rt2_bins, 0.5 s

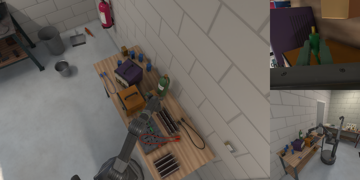R 713 359 147, 28 78 -56, -12 -55 -83, 16. Base. Camera 142 -161 1793, 28 35 -90, 76 -65 -2

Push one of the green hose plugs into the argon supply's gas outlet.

0 127 127 98 128 128 128 255 128 128 128
